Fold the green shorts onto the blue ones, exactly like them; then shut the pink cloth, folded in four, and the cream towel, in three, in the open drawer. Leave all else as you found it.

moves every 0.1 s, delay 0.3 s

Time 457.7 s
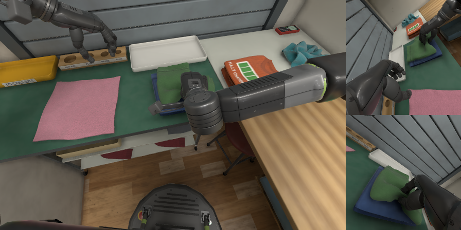C558 R511595329499593537496463593004t516539624i522557627m507558626r488547620l472549609e589541294 L447567342500600501413500450046t515484624i521423625m504423625r488422622l472420609e382555280 E505550

R496496498498493500500
R496497497498493500500
R496498497499493500500
R496498496500493500500
R495499496500493500500
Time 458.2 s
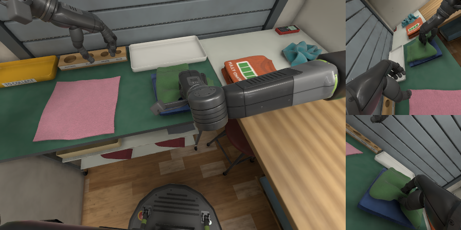C558 R509594328495594534486466593003t516539624i522557627m507558626r488547620l472549609e592539292 L447567342500600501413500450046t515484624i521423625m504423625r488422622l472420609e382555280 E505550

R495500496500494500500
R495500496500495500500
R495501496500495501500
hold
R498501498500498500500
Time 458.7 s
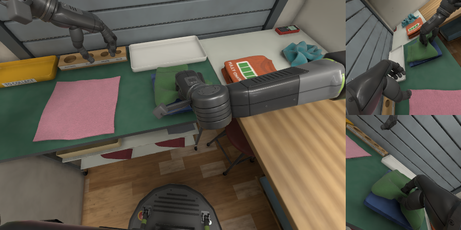C558 R506594327492594533476466591003t517539624i522557627m507557626r488546620l472549609e593538292 L447567342500600501413500450046t515484624i521423625m504423625r488422622l472420609e382555280 E505550

hold
R500500499500499500500
R501499499
hold
hold
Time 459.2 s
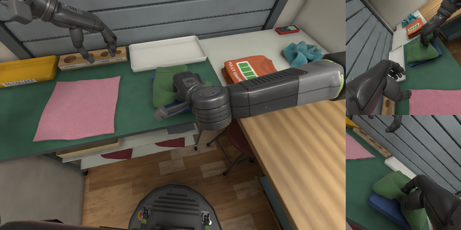C558 R505594326491594533474466590003t517539624i522557627m507557626r488546620l472549609e593538292 L447567342500600501413500450046t515484624i521423625m504423625r488422622l472420609e382555280 E505550

hold
L504499500500501500500t500499500r500503500l500503500
L507500502t500491499i500504500m500502500
L514501505500503499500t500498500i500502500r500502500l500501500
L519503508501504499500t500493499i500504500m500502500l500501500
L525506510501506499500t500502500i500501500
L529508512501507499500m500501500
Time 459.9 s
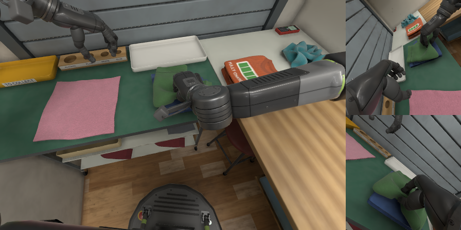C558 R505594326491594532474466590003t517539624i522557627m507557626r488546620l472549609e594538292 L449567343500600500413500451040t515479624i521425625m504424625r488425622l472423609e384555282 E505550

L532510512501507499500i500499500
L532510512501507498500
L531512511501507498500
L530513511501508498500
L530514510501508499500
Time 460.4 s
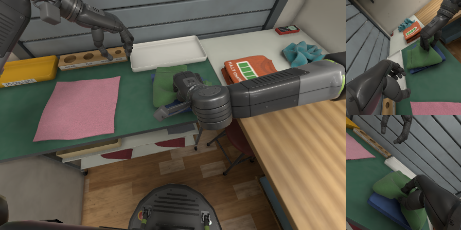C558 R505594326491594532474466590003t517539624i522557627m507557626r488546620l472549609e593538292 L461571348502600501408503460040t515480624i521426625m504426625r488425622l472423609e393558290 E505550

L530515509501507499500
L530517509500507499500
L529519508500506499500
L528520508501506499500
L527521507501506499500
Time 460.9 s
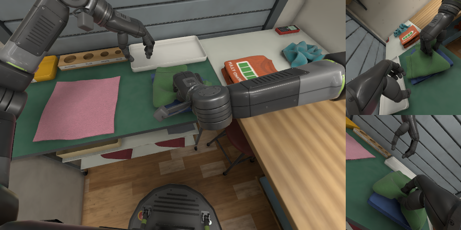C558 R505594326491594532474466590003t517539624i522557627m507557626r488546620l472549609e593538292 L476578353505600502404505472040t515481624i521426625m504426625r488425622l472423609e403562297 E505550

L524521506501506499500
L520518504500505499500
L514512502
L509507501500502500500
L504503500
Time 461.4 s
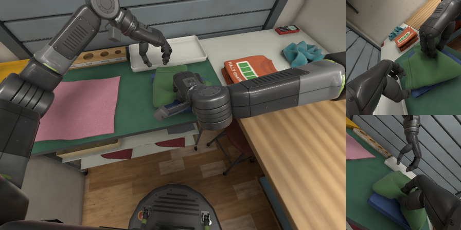C558 R505594326491594532474466590003t517539624i522557627m507557626r488546620l472549609e593538291 L489589357507600501402507482040t515481624i521426625m504426625r488425622l472423609e413567301 E505550

hold
L500499499
hold
hold
hold
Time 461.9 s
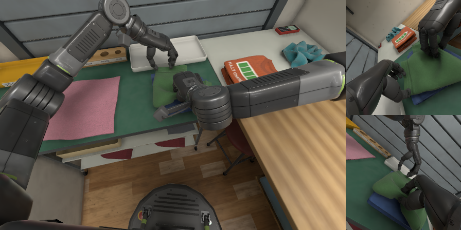C558 R505594326491594532474466590003t517539624i522557627m507557626r488546620l472549609e593538291 L491591358507600501402507484040t515481624i521426625m504426625r488425622l472423609e416568301 E505550

L499500497
L497503495
L495506492
L494508492
L495510493
L497512496
L500510498
L500506499
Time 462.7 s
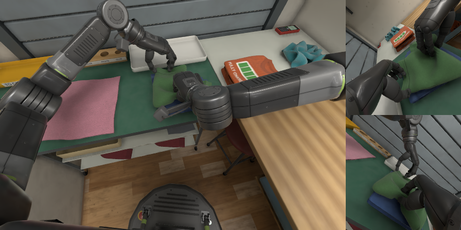C558 R505594326491594532474466590003t517539624i522557627m507557626r488546620l472549609e593538291 L489594356507600501402507484040t515481624i521426625m504426625r488425622l472423609e412570299 E505550

L501503499
L500502499
hold
L500501499
Lt500500501m500500501
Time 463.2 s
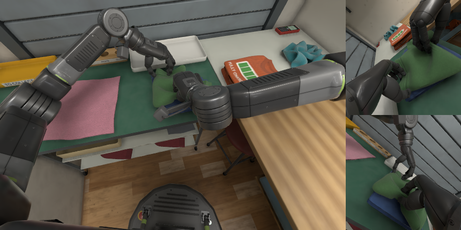C558 R505594326491594532474466590003t517539624i522557627m507557626r488546620l472549609e593538292 L489598355507600501402507484040t515481624i521426625m504426625r488425622l472423609e412572298 E505550

L500501499
Lt499500501
L500502499
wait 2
Lt500496499i500502500m500504499r500503500l500502500
L500501499t500493499i500504500m500506499r500505500l500504500
Lr500505500l500504500
Li500505500m500505500r500505500l500504500
Lt500496500i500505500m500505500r500505500l500505500
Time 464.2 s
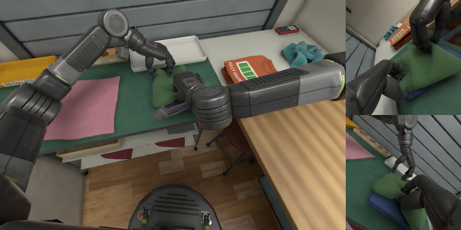C558 R505594326491594532474466590003t517539624i522557627m507557626r488546620l472549609e593538292 L489598355507600501402507484038t515479625i521426625m504427625r488426622l472425609e412572298 E505550

Li500505500m500505500r500505500l500505500
L500501499t500496500i500506500m500505500r500505500l500505500
Lt500495500i500506500m500505500r500505500l500506500
Li500507500m500506500r500506500l500506500
L499501499t500495500i500508500m500506500r500506500l500506500
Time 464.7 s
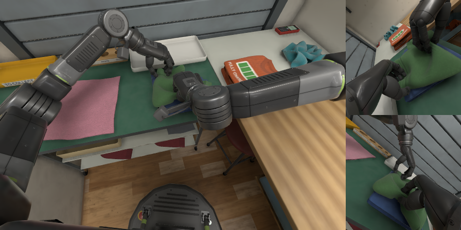C558 R505594326491594532474466590003t517539624i522557627m507557626r488546620l472549609e593538292 L489598355507600501402507484027t515474624i521430626m504434625r488435622l472432609e412572298 E505550

Lt500495499i500508499m500506499r500506500l500506500
Lt500494500i499510499m501507499r500506500l500506500
L499501499t499494500i499504499m501506500r500506500l501506500
Lm500506500r500506500l501506500
Lt499492499i500501499m500506499r500506500l500506500
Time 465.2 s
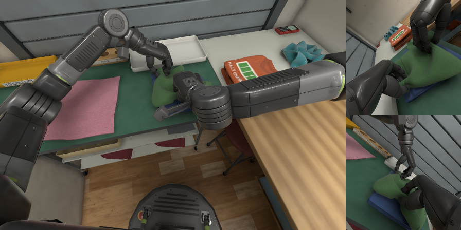C558 R505594326491594532474466590003t517539624i522557627m507557626r488546620l472549609e593538292 L489597355507600501402507484015t516469625i521437626m504442626r488444622l472442610e412572299 E505550

Lt500491499m500507499r500505499l500505500
L499501499t500493499m500503499
Lt502480493i499512497m501508496r500498500l500498499
Lt504464482i499521492m501513493r500498500l500498499
Lt507454472i499527488m501516491
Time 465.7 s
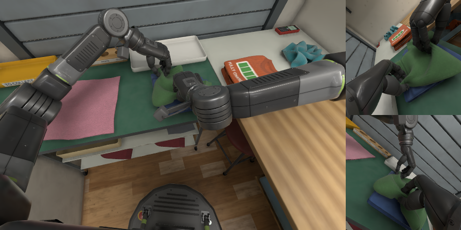C558 R505594326491594532474466590003t517539624i522557627m507557626r488546620l472549609e593538292 L489597355507600501402507484009t515465626i521437626m504445627r488453621l472451610e412572299 E505550

hold
Lt506457473
hold
L500501499
hold
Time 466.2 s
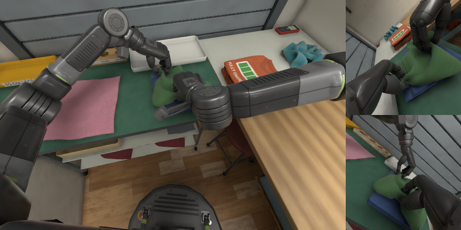C558 R505594326491594532474466590003t517539624i522557627m507557626r488546620l472549609e593538292 L489597355507600501402507484002t518460624i520440625m508446626r488451621l472449609e412572298 E505550

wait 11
L500500498
R501499499500501500500
R501499499500503500500 L499500498500499500500
R502499499500505500500 L499499497
R502499500501506500500
R503499501501507500500 L499498497500499501500
R503499501501507500500 L498498497500498501500
R503499500500508500500 L498497497
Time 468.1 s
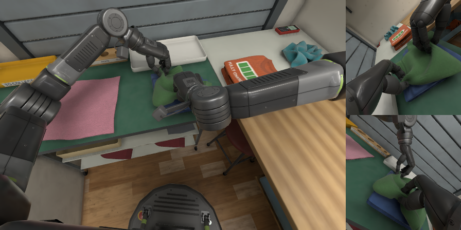C558 R505594326492594533478466591003t517539624i522557627m507557626r488546620l472549609e592539292 L489597355507600501402507483002t517460624i520440625m508446627r488451621l472449609e412572298 E505550

R503499500500507500500 L499497497500498500500
R503499500500506500500 L500497497
R502499500500504500500 L500497498
hold
R501500499500501500500 L500498499
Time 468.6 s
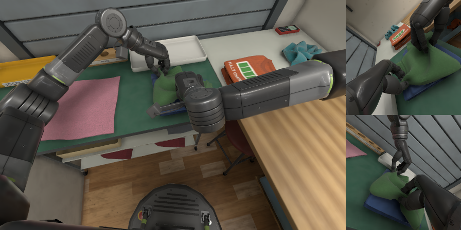C558 R507594327496594534488466593003t516539624i522557627m507558626r488546620l472549609e589539294 L488596354507600501402507481002t517460624i520440625m508445627r488451621l472449609e410571297 E505550

R501500499
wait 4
L502499499
hold
hold
hold
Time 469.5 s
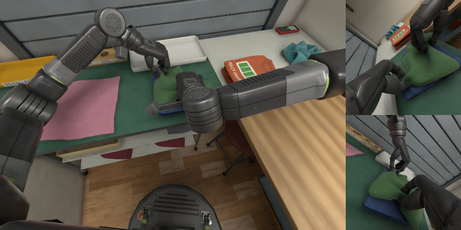C558 R507594327497594534491466594003t516539624i522557627m507558626r488546620l472549609e588539294 L488596354507600501402507481002t517460624i520440625m508445627r488451621l472449609e410571297 E505550

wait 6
R502499500500502500500 L499499497500498500500
R503499501 L497499495
R504499502501503500500 L495499493501497500500
R504499502501503500500 L495499494501497500500
L497499495
hold
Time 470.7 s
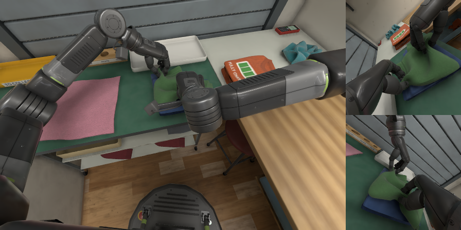C558 R508594327497594534493466594003t516539624i522557627m507558626r488546620l472549609e588539294 L488596353507600501402507479002t517460624i520440625m508445627r488451621l472449609e409572296 E505550

hold
hold
Rt505538479i497472487m498487494r500501500l499502501 Lt503463478i500521490m497514492r500498501l500498501
R501499499499500500500t501515493i499491496m498501498r499510501l497511502 L500499499t500485493i500507497m497501497r499487501l498489502
R501499498t499487500i499514499m498514499r499528502l499523501 L499499499500500501500t498512500i500489500m497486499r499475501l500482501
R501498497498500500500t499475501i499520499m499518499r500530501l501525500 Lt497523500i497483500m497482499r500481500l500479500
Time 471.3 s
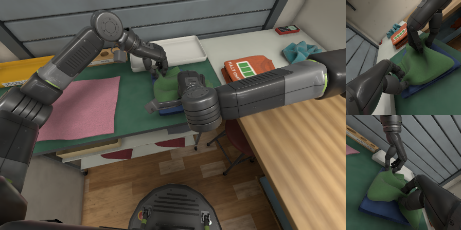C558 R508594328498594535495465594004t516539624i522557627m507558626r488547620l472550609e588540294 L486596352507600502403507477002t517460624i520440625m508445627r488451621l472449609e407572295 E505550

R501498496t500472501i499521498m499519500 L498498498499500501500t498526501i499483500m498481499r501485499
R501498496498500500500t500482500m500510500l501509499 L497498498499500501500t499516500i499491500m499490499l501491499
R501498496497500499500t500495500i500505499l501506499 L497498498499500502500t500505500i500498500l501495499
R501498496497500499500t500501500i500501500l501504499 L497498499
R501498496497500500500i500499500 L498498498t500499500
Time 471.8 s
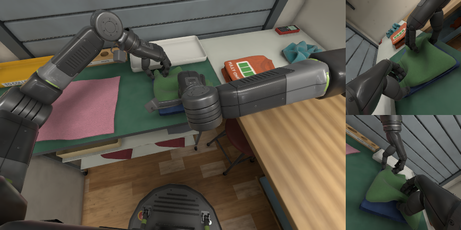C558 R509594327498595532495468594048t515515625i521577626m504578626r488579622l471577611e588539294 L486596351506600501403506477043t515482624i521424625m504425625r487426622l472425610e407572295 E505550

R502498495 L497497498500500501500
R502498496497500500500 L498497498500500502500
R502498496 L497498498
R501498496497500500500 L497498498500500502500
R501498495497500500500
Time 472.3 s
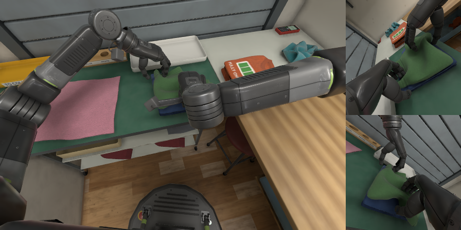C558 R509594325498596528495472596050t515514624i521579625m504580625r488580622l472582609e589538294 L484595351504600501403504477045t515483624i521423625m504423625r488423622l473421609e406571295 E505550

R501498495497500500500 L498498499499500501500
R501498496497500500500 L497499498499500501500
R501499497 L497498498
R501499497498500500500 L498498498500500501500
R501499497 L499498499500500501500
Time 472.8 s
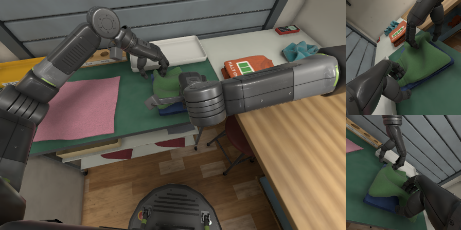C558 R509593323499597523494477597050t515514624i521579625m504580625r488580622l472582609e590537293 L482595351501600500403501477045t515483624i521423625m504423625r488423622l473421609e406570296 E505550

hold
Li500501500
R501499499
hold
hold
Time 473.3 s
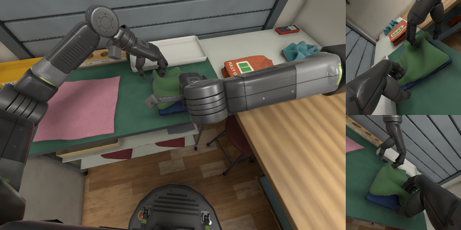C558 R510593322499598521494479598050t515514624i521579625m504580625r488580622l472582609e590537293 L481595350500600500403500477045t515483624i521423625m504423625r488423622l473421609e406570296 E505550

R501498497499501500500 L500496499
R501496494 L500492499
R502494490498500500500 L499485499500501500500
R503491487498500500500 L499480498
R506487485497500499500 L497475497500499500500
R507483484496500499500 L495474496501497500500
R509479485496500500500 L492473494501495500500
R509477486496500500500 L489475491500494501500
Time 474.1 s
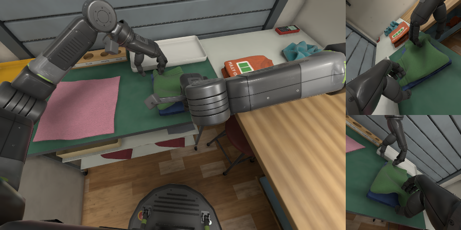C558 R510591319499598518495482598050t515514624i521579625m504580625r488580622l472582609e591535292 L481589350500600500403500477045t515483624i521424625m504423625r488423622l473421609e406567297 E505550

R511476488495500500500 L487477488500493500500
R512477490495500499500 L485480487500493500500
R514478494496500500500 L485484487500492500500
R515480496497500500500 L485487487499491500500
R517482497497500500500 L485489487499491500500
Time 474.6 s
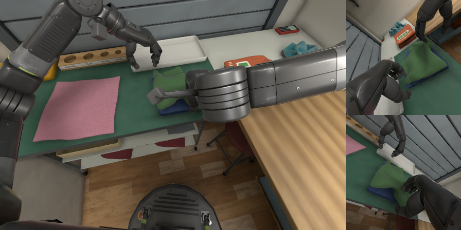C558 R515582312500599511495489599050t515514624i521579625m504580625r488580622l472582609e596529289 L476578347500600500405500469045t515483624i521424625m504423625r488423622l473421609e400563294 E505550

R519483498497500500500 L484491487500491500500
R521483499497500500500 L483491487500490500500
R524484499497500500500 L483492486500490500500
R526484499497500499500 L483493485500490500500e481492484
R527486500497500499500 L483494485500490501500
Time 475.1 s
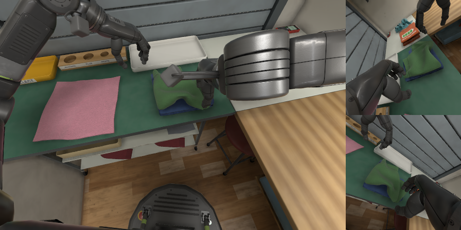C558 R522573311500600506495494600050t515514624i521579625m504580625r488580622l472582609e605525282 L468573341500600500410500455045t515483624i521424625m504423625r488423622l473421609e392561289 E505550

R525488500497500500500 L484495487500491501500
R521490501 L486497489500493500500
R516493500499500500500 L490499491500495500500
R511495500499500500500 L493499494500497500500
hold
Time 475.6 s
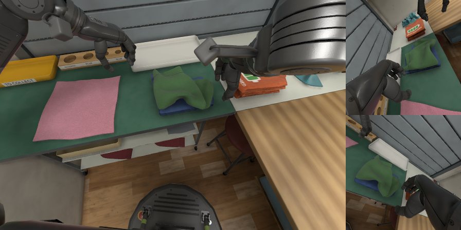C558 R534566311500600501495499600050t515514624i521579625m504580625r488580622l472582609e615525273 L460570335500600500419500442045t515483624i521424625m504423625r488423622l473421609e384558281 E505550

L499499498
hold
hold
hold
R499500500500499500500t500505500i500495500m500495500r500495500l500496500 L503499498t500495500i500505500m500504500r500505500l500505500
R497501502 L507499498500501500500
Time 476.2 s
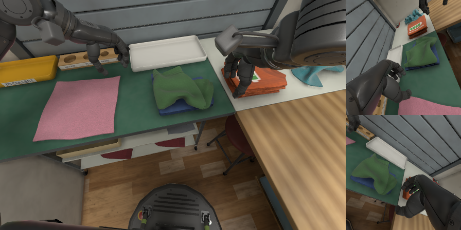C558 R538565311500600500495500600050t515514624i521579625m504580625r488580622l472582609e617525271 L458570333500600500421500439045t515483624i521424625m504423625r488423622l473421609e382557279 E505550

R495502504500497500500t500505500i500495500m500495500r500495500l500496500 L512499496500503500500i500505500m500504500r500505500l500505500
R492503505500496500500t500504500i500496500m500495500r500495500l500496500 L517499495500504500500t500497500i500505500m500504500r500505500l500505500
R489505507500495500500t500504500i500496500m500495500r500495500l500496500e494500507 L521501493500506500500t500497500i500505500m500504500r500505500l500505500
R487507509500494500500t500504500i500496500m500495500r500495500l500496500 L525502492500507500500t500497500i500505500m500504500r500505500l500505500
R487508509501493500500t500504500i500496500m500495500r500495500l500496500 L526503491500507500500t500497500i500505500m500504500r500505500l500505500
R487510508500493500500t500504500i500496500m500495500r500495500l500495500 L527505491500507500500t500497500i500505500m500504500r500505500l500505500
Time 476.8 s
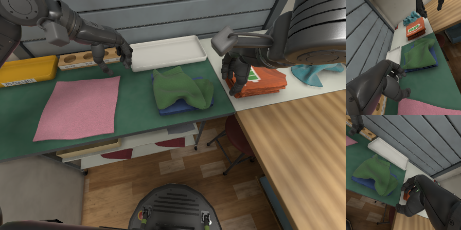C558 R535566313500600500491500600037t515520624i521572625m504573625r488573622l472576609e615526273 L462570332500600500419500442033t515478624i521431625m504429625r488430622l472429609e385558283 E505550

R488510508501493500500t499504500i500496500m500495500r500495500l500495500 L525505492500507500500t500496500i500505500m500504500r500505500l500505500
R489511508500493500500t499504500i500496500m500495500r500495500l500495500 L524506492500508500500t500496500i500505500m500504500r500505500l500505500
R490512507500493500500t500505500i500496500m500495500r500495500l500494500 L522507493500508500500t500496500i500505500m500504500r500505500l500505500
R491512506500494500500t500505500i500496500m500495500r500495500l500494500 L521508493500507500500t500496500i500505500m500504500r500505500l500505500
R491513505501493500500t500505500i500496500m500495500r500495500l500494500 L519509493500507500500t500496500i500505500m500504500r500505500l500505500
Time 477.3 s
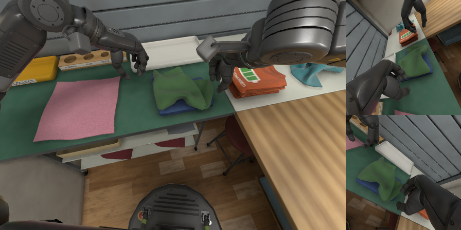C558 R529571318501600500480500598024t515526624i521566625m504565625r488565622l472569609e611529277 L474573329500600500412500452021t515473624i521439625m504435625r488438622l472436609e392561289 E505550

R492513505501493500500t500505500i500496500m500495500r500495500l501494500 L519510493500507500500t499496500i500505500m500504500r500505500l500505500
R493515504500494501500t500505500i500496500m500495500r500495500l501494500 L518512493500508499500t499496500i500505500m500504500r500505500l500505500
R494516503500495501500t500505500i500496500m500494500r500495500l500494500 L517514494500508499500t500496500m500504500r500504500
R494517503500495500500t500505500i500496500m500494500r500495500l500495500 L515517494500507500500t500495500m500504500
R495517502501495500500t500505500i500495500 L514519494500507500500t500495500m500504500
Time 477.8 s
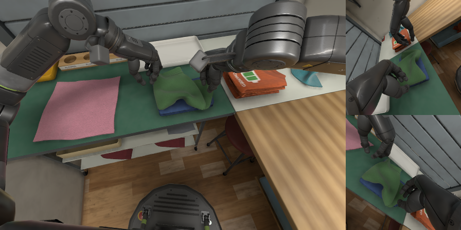C558 R525578321501600500469500595010t515534625i521560625m504557626r488557622l472559610e610533280 L484578326499600500407499463008t515467624i521446626m504441625r488446622l472444609e397564292 E505550

R496517502500496500500t500505500i500495500 L511519495500506500500t500495500m500504500
R497515501500497500500t500504500i500495500 L509517496500505500500t500495500m500504500
R498510501500498500500t500506498i500497499m500499499 L506512497501503500500t500496499i500503499m500501500
R499506500t502520492i499490496m500495497 L504508498500502500500t502482493i499510496m500504498
Rt503525489i499488494m500494496 Lt504468483i498519491m500508495
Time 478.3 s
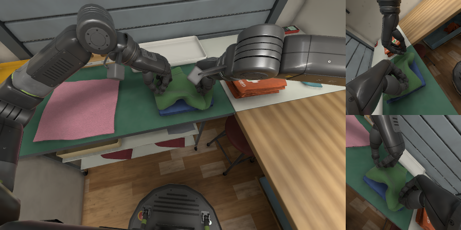C558 R522586323501600500462500592000t515541625i521553626m504550626r488551622l472553610e609538281 L490587323500600499403500474000t515461624i521449626m504448625r488449622l472447609e401569293 E505550

Rt502515494i500492497m500496498 L500500499500501500500t507460474i497527486m501511494r500504500l500504500
Rt501504498i501497499m500499500 Li497527486
Rt501500499i500498499m501500500 L500499499t508465477
Rt500500499i500498499
hold
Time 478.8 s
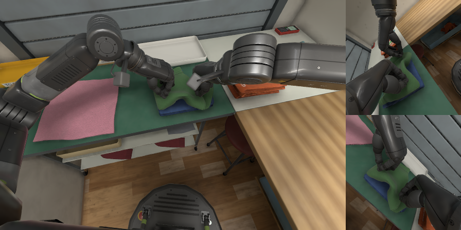C558 R522589323500600500461500592000t515546623i521553626m503549625r488551622l472553610e609539281 L492590323500600500403499477000t514452622i521449626m505450624r488451622l472449609e401570293 E505550

hold
R499499499
hold
hold
hold
Rt500503500
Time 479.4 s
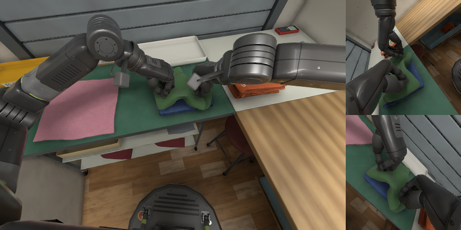C558 R522589323500600500461500592000t515543623i522553625m504550625r488551622l472553610e609539282 L492590323500600500403500477000t514453622i522450626m507449625r488453622l472451609e401570293 E505550

Rt500504500i499498499
R500500499 L500500499
R500503499 L500503499
R500506499 L500506499
R500508499 L500508499
R500508499 L500508499
R500505499m500497500r500496500l500498500 L500505499
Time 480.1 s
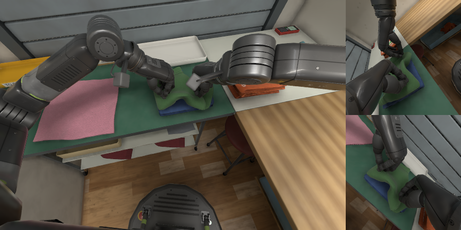C558 R521590323500600500461500592000t515544624i521554625m504550625r488551622l472553610e609540282 L492591323500600500403500477000t514453622i522450626m507449625r488453622l472451609e401571293 E505550

R500502499t502518492i499489496m500492498l500496500 L500502499
R500501499t505533481i498481491m501488494 L500501499
Rt507540473i498476488m501487492
R500501499t507537475 L500501499
Rt506525482m502493496
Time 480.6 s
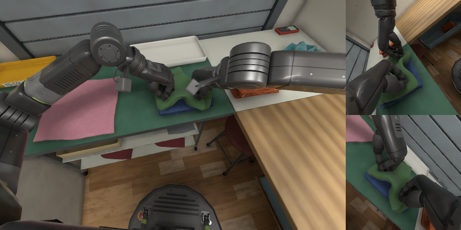C558 R521593323500600500461500592000t515547623i522553625m503547625r488547622l472550610e609541282 L492594323500600500403500477000t514453622i522450626m507449625r488453622l472451609e401572292 E505550

R500501499t506522484i497481490 L500501499
L500501499
R500501499
L500500499
R500501499 L500500499
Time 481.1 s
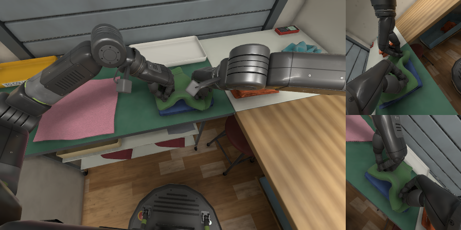C558 R521594323500600500461500592000t513560617i521548623m505540620r488547622l472549610e609542282 L492594323500600500403500477000t514453622i522450626m507449625r488453622l472451609e401572292 E505550

L500501499
R501501499 L500501499
L500501499
hold
hold
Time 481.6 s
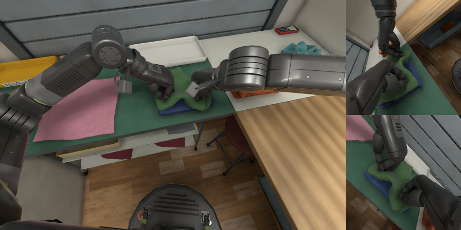C558 R521594323500600500461500592000t513560617i521548623m505540620r488547622l472549610e609542282 L492595323500600500403500477000t514453622i522450626m507449625r488453622l472451609e401573291 E505550

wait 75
R500500499 L500500499
R500503499 L500501499
R500505499 L500503499
R500505499 L500504499
R500504500 L500502499
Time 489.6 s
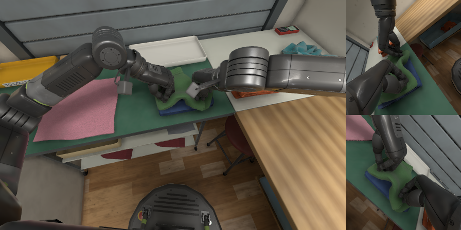C558 R522595323500600500461500592000t513560617i521548623m505540620r488547622l472549610e609543282 L492596323500600500403500477000t514453622i522450626m507449625r488453622l472451609e401573291 E505550

R500503499
R500502499
R500502499
R500501499 L500500500
hold
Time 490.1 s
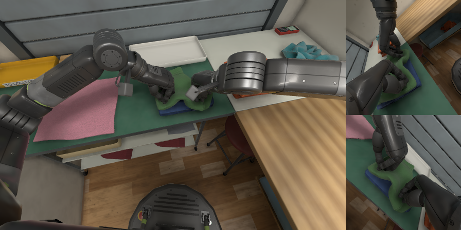C558 R522597323500600500461500592000t513560617i521548623m505540620r488547622l472549610e609544282 L492597323500600500403500477000t514453622i522450626m507449625r488453622l472451609e401574291 E505550

L500501499
hold
hold
hold
hold
hold
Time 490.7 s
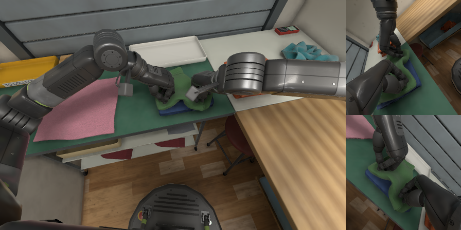C558 R522597323500600500461500592000t513560617i521548623m505540620r488547622l472549610e609544282 L492597323500600500403500477000t514453622i522450626m507449625r488453622l472451609e401574291 E505550

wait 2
R501500500
R503500501
R504501503
R505501503
R506501503
R506500503 L500501500
R506500504
R505501504
R506501504
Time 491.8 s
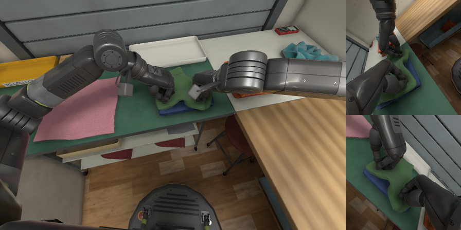C558 R523597325500600500461500592000t513560617i521548623m505540620r488547622l472549610e610544281 L492597323500600500403500477000t514453622i522450626m507449625r488453622l472451609e401574291 E505550

R506500504
R506500504
R506500504
R505501503
R505500503
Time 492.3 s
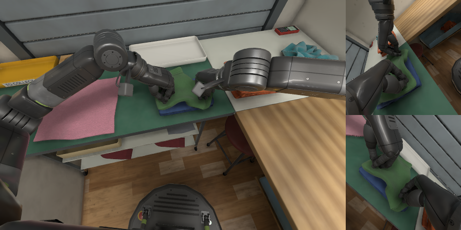C558 R525597327500600500461500592000t513560617i521548623m505540620r488547622l472549610e611544280 L492597323500600500403500477000t514453622i522450626m507449625r488453622l472451609e401574291 E505550

R505500503
R506500504
R506501504
R506501504
R505500503
